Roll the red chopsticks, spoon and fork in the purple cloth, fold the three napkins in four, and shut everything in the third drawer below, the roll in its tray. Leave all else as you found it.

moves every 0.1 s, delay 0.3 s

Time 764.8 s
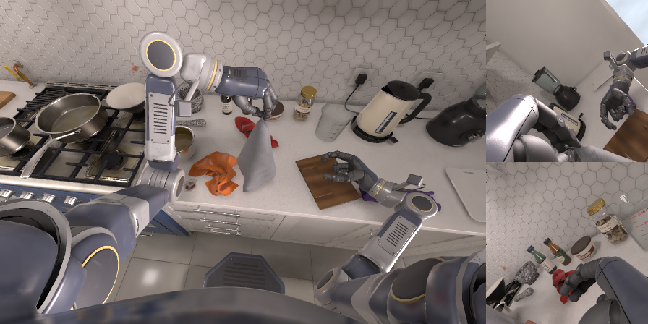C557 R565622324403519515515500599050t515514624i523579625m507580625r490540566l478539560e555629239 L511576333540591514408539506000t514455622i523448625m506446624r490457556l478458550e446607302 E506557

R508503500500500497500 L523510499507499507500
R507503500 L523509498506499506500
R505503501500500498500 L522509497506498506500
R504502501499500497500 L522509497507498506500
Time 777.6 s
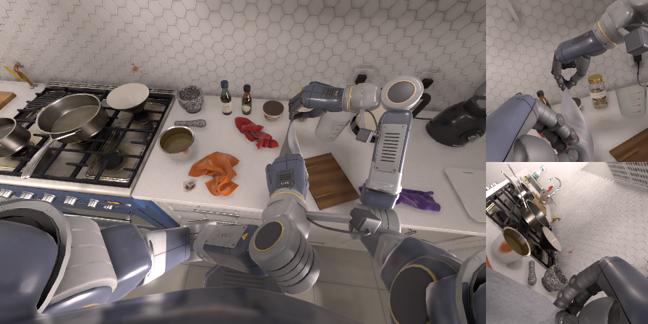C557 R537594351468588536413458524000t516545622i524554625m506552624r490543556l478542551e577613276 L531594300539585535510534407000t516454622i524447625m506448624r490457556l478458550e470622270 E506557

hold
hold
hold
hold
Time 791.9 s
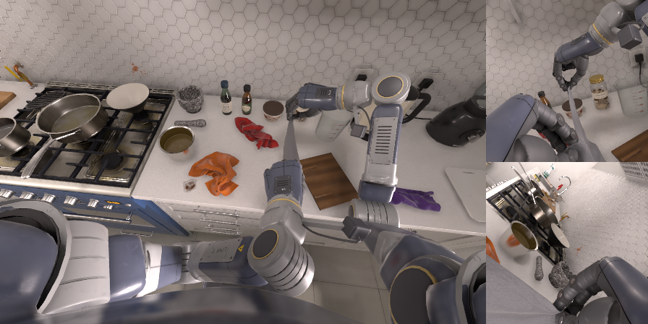C557 R536599355471590533410463521000t516545622i524554625m506552624r490543556l478542551e576612279 L530599300538584539510538408000t516454622i524447625m506449623r490457556l478458550e465627257 E506557

R479512500500499498500 L480513501498498501500
R480515500500498498500 L481516501497498502500
R481517501500498498500 L482517501497498502500
R482518501500498497500 L482517501497497502500
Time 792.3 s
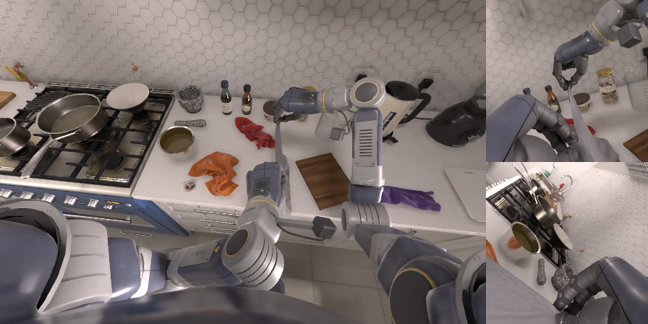C557 R526603356472590533409464521000t516545622i524554625m506552624r490543556l478542551e573613278 L520603301537585538511537408000t516454622i524447625m506449623r490457556l478458550e454629253 E506557

R481517501500498497500 L482517501497497502500
R481517500500498498500 L482517501497497502500
R481517500500499498500 L482518501497497502500
R481517501500499497500 L482518501498497502500
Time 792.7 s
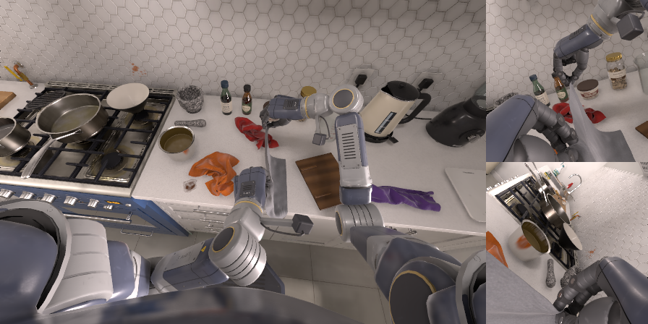C557 R518611357474591532407467518000t516545622i524554625m506552624r490543556l478542551e570615278 L512611302533587535513533406000t516454622i524447625m506449623r490457556l478458550e444629248 E506557

R482517501499498497500 L482517501498497502500
R482517501499498498500 L483516501497497502500
R484515500500498498500 L484515501497498502500
R488511500 L488512501498498502500
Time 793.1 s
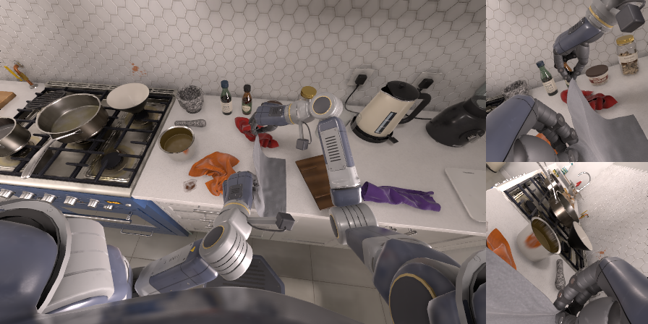C557 R510618358477592531406471516000t516545622i524554625m506552624r490543556l478542551e567616277 L504619303529590533516530406000t516454622i524446625m506449623r490457556l478458550e435628242 E506557

R492507500500499499500 L493507500
L497503499
R500500499
hold
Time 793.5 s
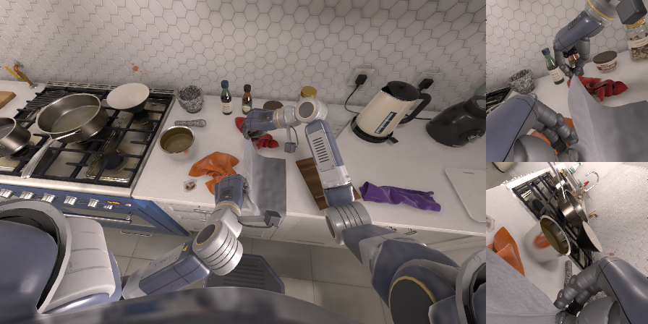C557 R504625358478593529405473514000t516545622i524554625m506552624r490543556l478542551e564616278 L499625304526592531519526405000t516454622i524446625m506449623r490457556l478458550e428626237 E506557

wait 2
L500500499
R501499498e504499501 L501500499
hold
R501499499
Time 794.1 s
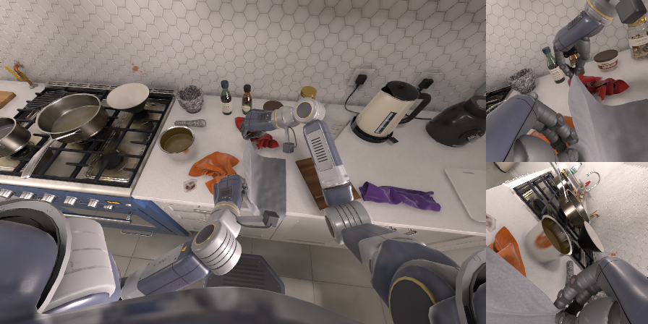C557 R504625358479593529404474514000t516545622i524554625m506552624r490543556l478542551e564616278 L498625304526592531519527405000t516454622i524446625m506449623r490457556l478458550e427626236 E506557

hold
hold
hold
hold
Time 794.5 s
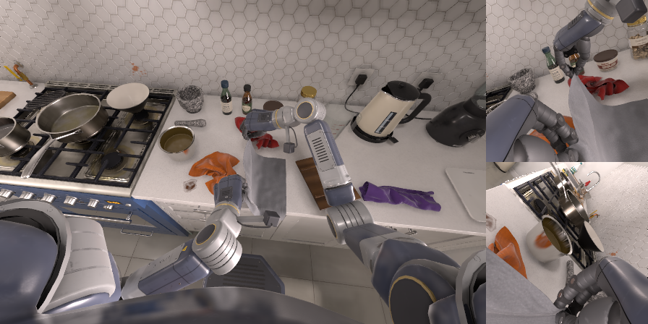C557 R504625358479593529404474514000t516545622i524554625m506552624r490543556l478542551e565616278 L498625304526592531519527405000t516454622i524446625m506449623r490457556l478458550e427626237 E506557

R503501499 L503501499
R507503499 L507503498
R512506498 L513506497499500500500
R517508497 L518508497
R520510497 L521510497500499501500
R521511497501500502500 L521511496501497502500
R521512497501500505500 L521512496501496504500
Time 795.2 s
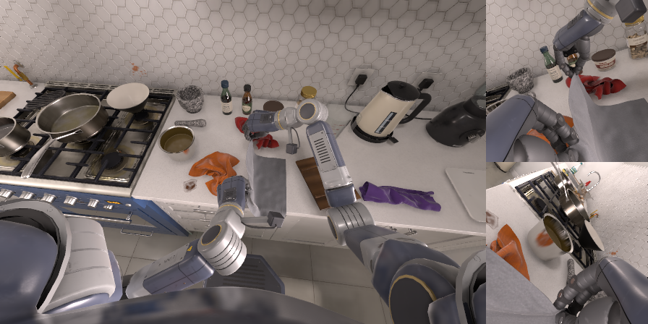C557 R507626358479593529404474514000t516545622i524554625m506552624r490543556l478542551e566616277 L501627303526592530519526405000t516454622i524446625m506449623r490457556l478458550e429627238 E506557

R520513496501499507500 L520513496502495506500
R519514496501498508500 L520513496503494507500
R519514497501498509500 L519513496503493508500
R519515497501498509500 L519514496503492508500
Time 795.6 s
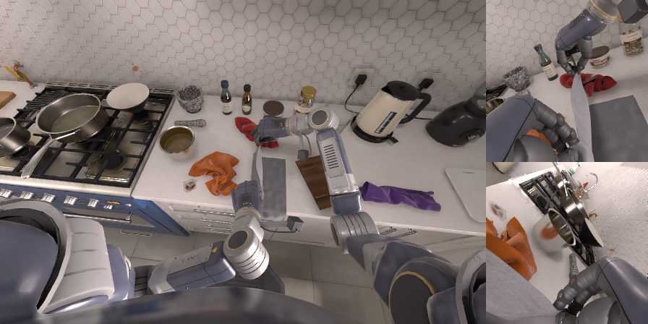C557 R516631357475592530406470514000t516545622i524554625m506552624r490543556l478542551e567619272 L510632302521592532521527406000t516454622i524446625m506449623r490457556l478458550e437629244 E506557

R519515497501497509500 L518515496503492508500
R518516497500497509500 L517515496503493508500
R516516497500498509500 L516516497503493507500
R515517498499498508500 L515517497503492507500
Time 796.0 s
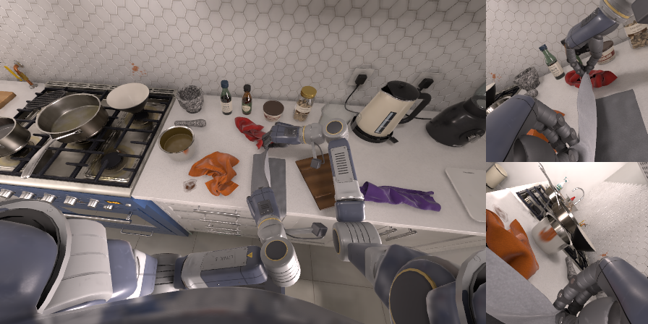C557 R524638356463588530410458511000t516545622i524553625m506552624r490543556l478542551e568621268 L518638301507592538528534410000t516454622i524446625m506449623r490457556l478458550e449629251 E506557

R513518498499497508500 L514518497503492507500
R513517498499497508500 L513517497503492506500
R512515498499497507500 L512515498502493506500e527492500
R509511499499498505500 L509511498502495505500e521493497
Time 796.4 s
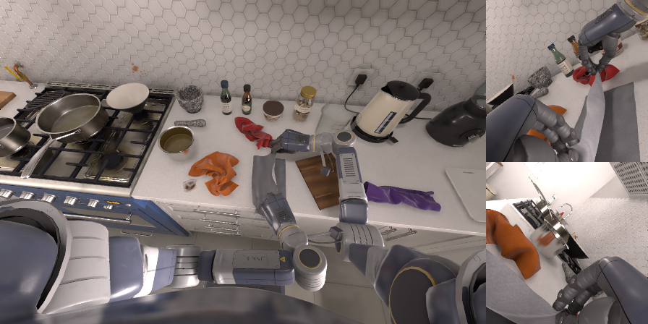C557 R531645355450582529416446507000t516545622i524553625m506552624r490543556l478542551e569621267 L525645300492590542533542416000t516454622i524446625m506449623r490457556l478458550e462627256 E506557

R505506499499499504500 L505507498501497503500e513495496
R501502498 L501503498
hold
R498500499
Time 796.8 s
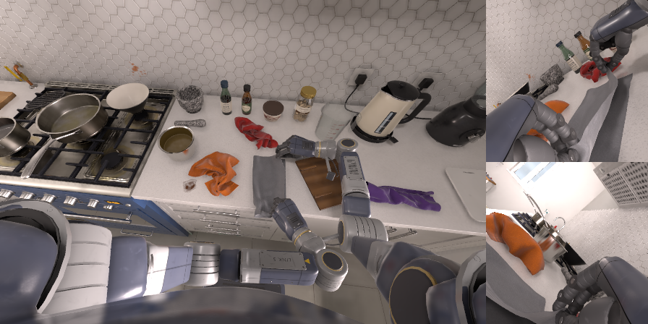C557 R536652355440576525422437505000t516545622i524553625m506552624r490543556l478542551e571618271 L530652300479587544538549421000t516454622i524446625m506449623r490457556l478458550e472624257 E506557

hold
hold
hold
hold
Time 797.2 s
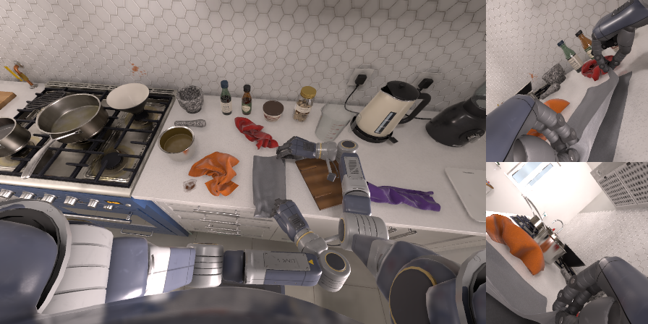C557 R536653355439575525423436505000t516545622i524553625m506552624r490543556l478542551e571618272 L530653300478587544538549422000t516454622i524446625m506449623r490457556l478458550e474624256 E506557

L499499499501499500500
R498499499 L498499500
hold
R498499499
hold
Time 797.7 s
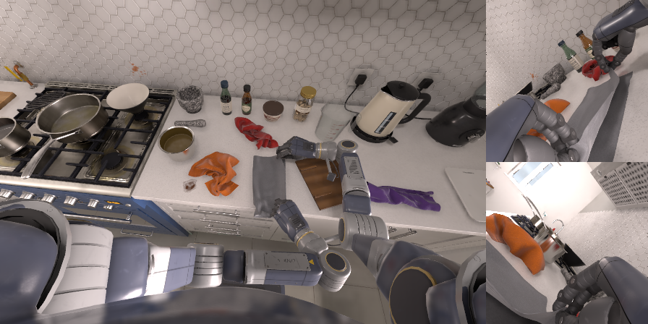C557 R536653355439575525423436505000t516545622i524553625m506552624r490543556l478542551e571618272 L530653300477587545539550422000t516454622i524446625m506449623r490457556l478458550e474624256 E506557

hold
R500501499 L500501498500502499500
R502503499501500501500 L501503498500504499500
R504505498 L502504498501506498500
R506507498500500502500 L503505498501508497500
R507507499500500502500t501510496i498493498m500496498r500499502l500499501 L504506498501509497500t501490496i498507497m500503499r500501502l500501501
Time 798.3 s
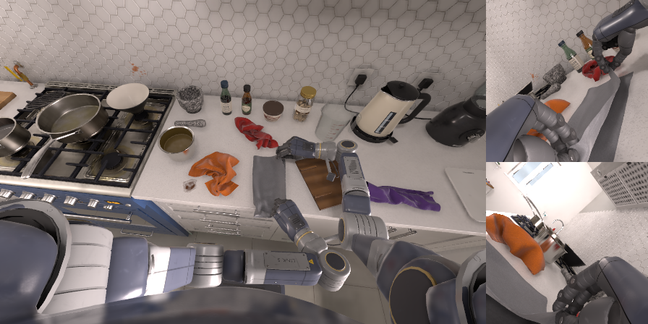C557 R536653355439575525423436505000t516545622i524553625m506552624r490543556l478542551e571618272 L530653300478587545538550422000t516454622i524446625m506449623r490457556l478458550e474624256 E506557

R506506499t500499500i499500500m500502501r500499504l500499503 L504506498501508498500t500502500i499500499m500497501r500501504l501502505
R503503499500500501500t499492502i499504501m500506502r500497507l501497506 L502503498501505499500t499509502i500496500m500493502r500503507l501502508
Rt499490502i499505501m500507502r500498507l501498507 L500501499t499511502i500495500m500492502r500502508l501502506
R499498499t499488502i500507500m501508501r500499505 L500499499500501499500t498513502i500494501m500491502l500501504
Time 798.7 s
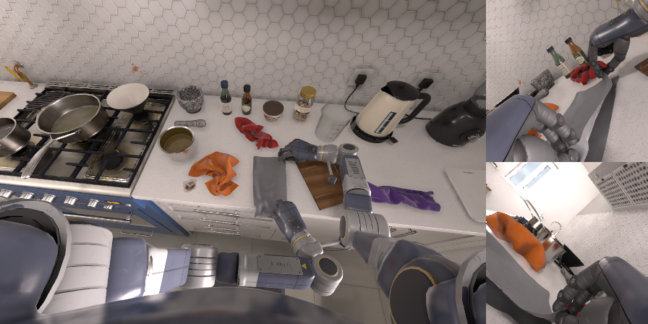C557 R539656355437573525425434505000t516544623i524553625m506552624r490543556l478541551e572616274 L532655299486587548531549419000t516454622i524446625m506449623r490457556l478458551e469625256 E506557

R498497499t500494501i500504500m500504500 Lt499507501m500495501r500500502
Rt500496500i500504500m500504500r500500502 L499498498t500504500i500496500m500496500r500500501l500500501
R499497499 L499498498500501500500t501502500i500497500m500497500
R502496498t500498500i500503500m500503500 L501497496500503499500m500498500
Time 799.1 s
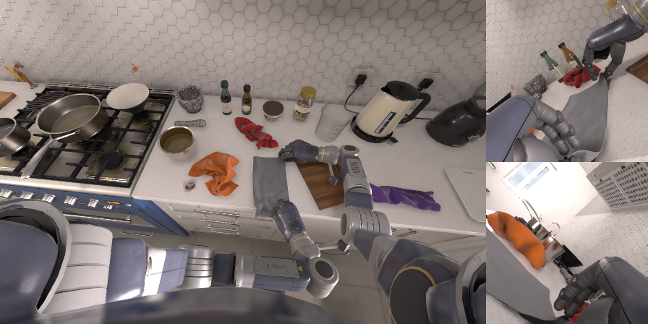C557 R540657354436573525426433505009t515535625i523559626m506559626r490540564l479539559e572616275 L533656299490587549527550418010t515465624i524441625m506441625r490460565l479461558e468626255 E506557

R506496498t500498500i500503500 L503497494500504498500t500503500i500497500m500498500
R508497498t500497500m500502500 L505497492500506497500
R509496499t500497500i500502500m500503500 L506496492500507496500t500503500i500497500m500498500
R509495499i500502500 L505496492499507496500m500498500
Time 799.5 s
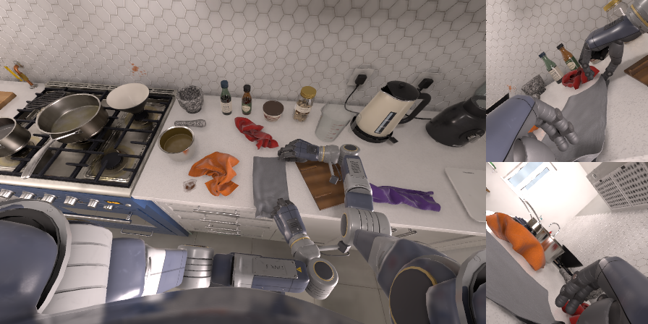C557 R540655354436573525426433505017t515531625i523563626m506563626r490540566l479539559e573616274 L534655298491587549526549417018t515470624i524437625m506436626r490460566l479461559e467626255 E506557

R509494498500500499500t500497500i500503500m500503500 L505494493499508496500t500502500i500498500m500497500
R507488496499503497500 L502488495497509495500t500502500
R504481495499506496500t500497500i500503500m500502500 L499480497495510494500t500503500i500498500m500498500
R502474494498507495500m500502500 L497474499494512493500
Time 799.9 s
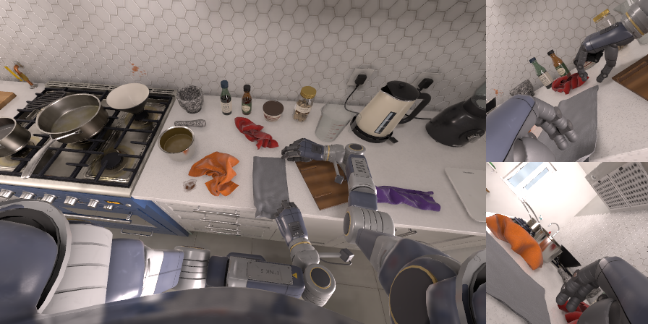C557 R544654354436573525426433505023t515528625i523566626m506566625r490540566l479539559e574615275 L537654295500587549520547414024t515473624i524433625m506434625r490460566l479461559e464627254 E506557

R502472493498508494500 L496472500494512493500m500499500
R501477495498507494500e499508484 L496477501495510494500
R500484496498505496500e501504490 L497484501496507495500
R500491498 L499491500498504497500
